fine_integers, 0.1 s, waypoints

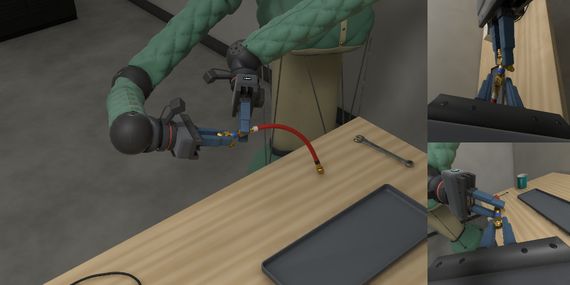R 805 -375 988, -27 91 -32, 96 29 1, 15. L 793 -330 988, 91 -9 -41, -42 -10 -90, 27. Camera 1721 -398 1663, -80 0 -60, 4 100 -5
80544,-37545,98780,-11869,-16069,-8635,1527,79254,-32997,98842,-15783,15183,-11104,2703

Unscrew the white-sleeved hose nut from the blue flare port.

80494,-37545,98853,-11905,-16062,-8667,8,79226,-33050,98903,-12692,13462,-12051,2703
